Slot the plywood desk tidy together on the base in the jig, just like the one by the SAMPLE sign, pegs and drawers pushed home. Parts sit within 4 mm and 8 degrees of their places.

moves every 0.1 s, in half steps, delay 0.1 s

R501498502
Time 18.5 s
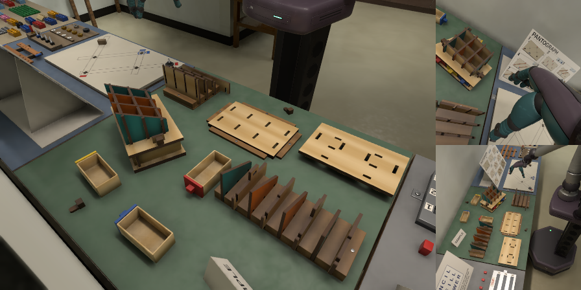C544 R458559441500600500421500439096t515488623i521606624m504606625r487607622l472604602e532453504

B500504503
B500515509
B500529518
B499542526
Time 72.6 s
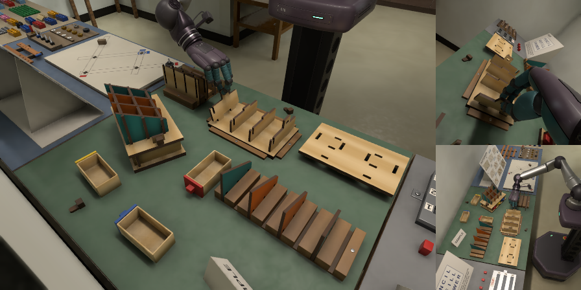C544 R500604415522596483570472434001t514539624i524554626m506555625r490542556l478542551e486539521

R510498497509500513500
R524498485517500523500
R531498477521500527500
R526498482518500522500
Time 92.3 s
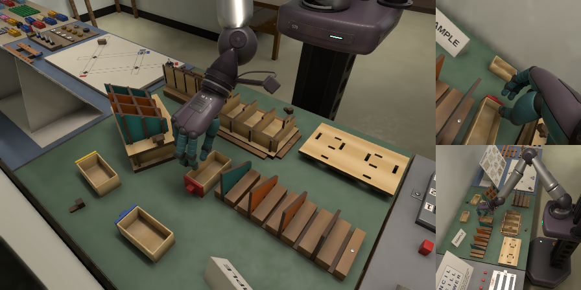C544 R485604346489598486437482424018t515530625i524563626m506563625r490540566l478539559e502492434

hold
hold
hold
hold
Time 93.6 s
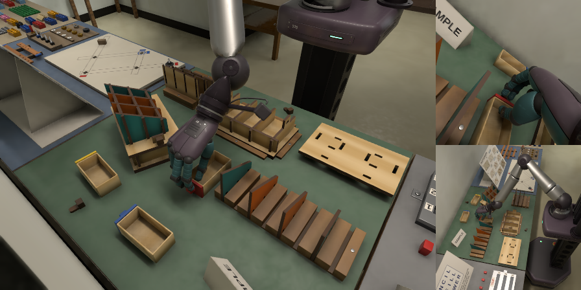C544 R483615343489598487438483423018t515530625i524563626m506563625r490540566l478539559e498502431

hold
Rt500506500i500494500m500495500
Rt500505500i500494500m500495500
Rt500501500i500494500m500495500
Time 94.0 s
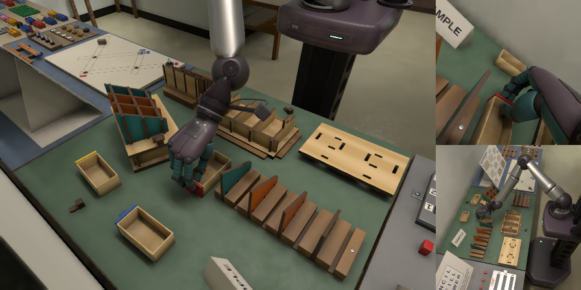C544 R483616343489598487438483423009t515535625i524559626m506559625r490540566l478539559e498502431

Rt500504499i499498499m500499499
Rt501509497i499497498m500498498r500500498l501500499
Rt501515494i499495497m500496497r500500497l501500497
Rt501514495
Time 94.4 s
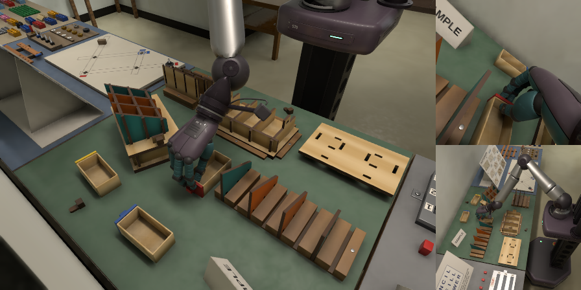C544 R483616343489598487438483423006t515536625i524557626m506557625r490540566l479539559e498502431

Ri498492497m499493497r500500497l501500497
Rr500500497l501501497
hold
Ri499493498r500500497l500500498
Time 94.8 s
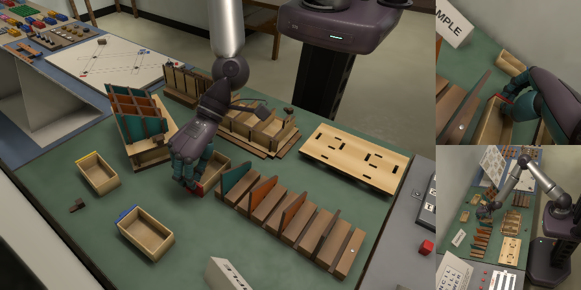C544 R483616343489598487438483423004t515537624i523557625m506557625r490540562l479539555e497502431

Rl500500498
Rr500501497
R501496502
R501480502l500501499
R501460502500502500500r499501498e514468506
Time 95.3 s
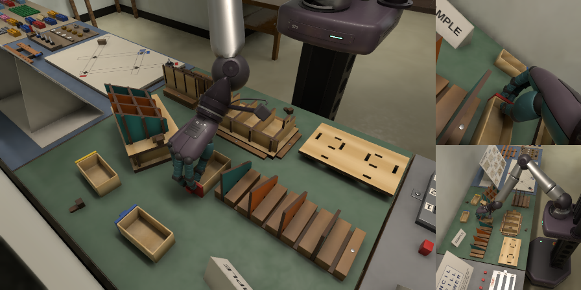C544 R483616343489598487438483423004t515537624i524557626m506557625r490541558l479540552e498502431

R505434504500508500500
R509416509502516499500
R521410518504536498500r500502499l500501499
R534416530504556495500e576412476
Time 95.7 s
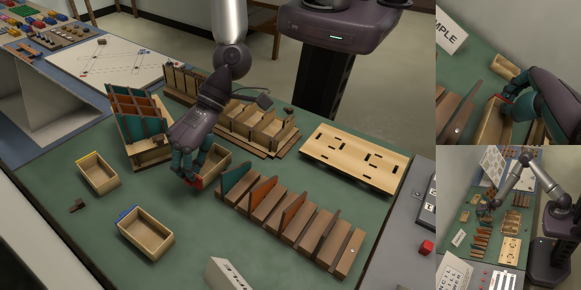C544 R483607344489599487435483426004t515537624i524556626m506557625r490542556l479541552e501495431

R544428540505576493500e573428471
R550442548504586491500e563448469
R554454551506592490500e552464466
R555464552506594490500
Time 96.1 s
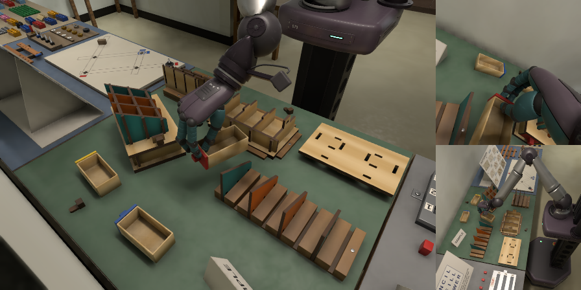C544 R489595349488599492413486452004t515537624i524556626m506557625r490543556l478542551e513482428

R556470554505594488500
R556476554502594487500
R556480554502594487500
R555482552501596488500
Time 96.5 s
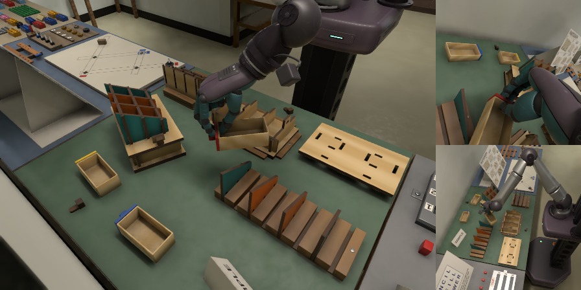C544 R497590357492600499400492501004t515537624i524556626m506557625r490543556l478542551e519479423

R553486553499596489500
R553488553497596490500
R553492553494594489500
R554494555494594489500
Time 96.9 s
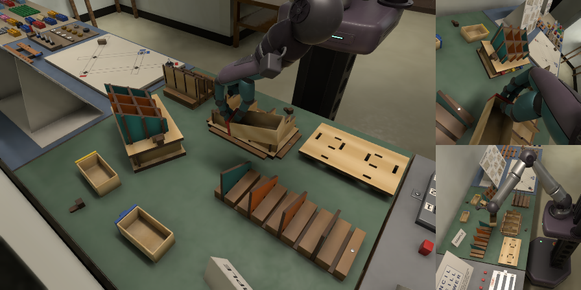C544 R506588365498600500414499550004t515537624i524556626m506557625r490543556l478542551e521479420

R553496553493594490500
R554498555492596493500
R554502555493596495500
R554504555491596496500
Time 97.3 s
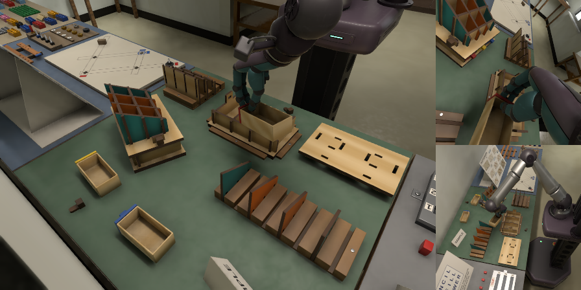C544 R514587373502600495449505586004t515537624i524556626m506557625r490543556l478542551e521479421

R552508556491596496500
R554510555489596497500
R554516555488596499500
R554522555489594501500e485490549
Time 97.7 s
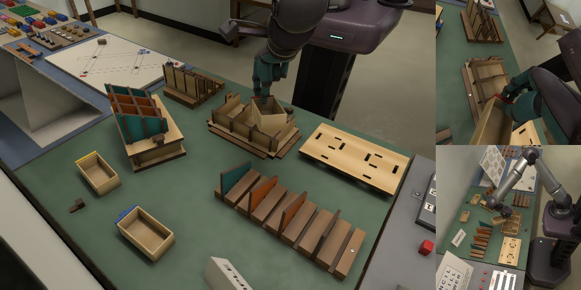C544 R523588381500599489499511599004t515537624i524556626m506557625r490543556l478542551e520477425

R552530552490590503500e464508555
R548538547492582502500e445526558
R537542537494564501500e440536545
R526542524496544500500e453534527
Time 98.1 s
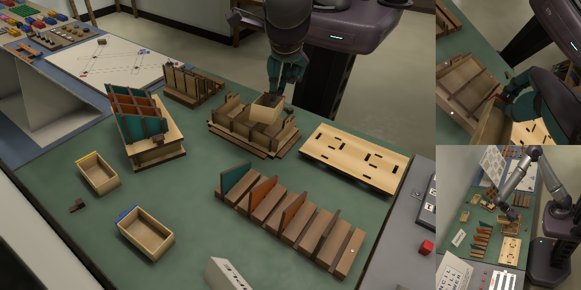C544 R531593389491599486546517587004t515537624i524556626m506557625r490543556l478542551e516477433

R516530514
Rt502513496i498492497m500494498
hold
hold
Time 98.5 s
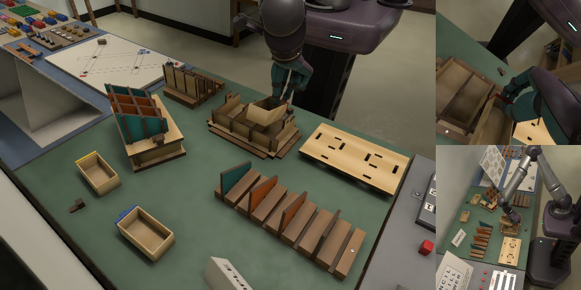C544 R534598392489598486562518577004t515537624i524556626m506557625r490543556l478542551e510481436

R499500503
hold
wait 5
R504502498501500497500
R507504496502500495500
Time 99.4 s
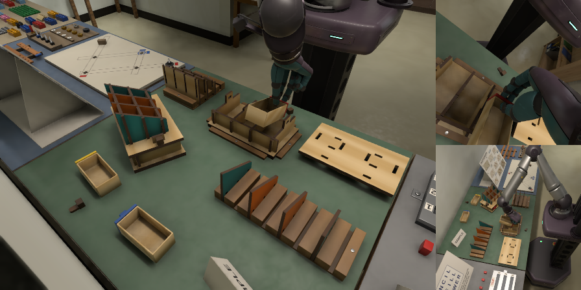C544 R534598392489598486562518577004t515537625i523556625m506556625r490543556l478542551e510481436

R511506494503500494500
R511508494
R507510496
R504512498
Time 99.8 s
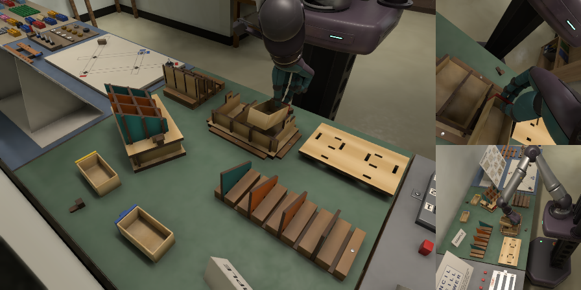C544 R535599391491599487562515577004t515537625i523556625m506556625r490543556l478542551e509483435

R501514502
R499514503
R499512503
R499510503502500504500
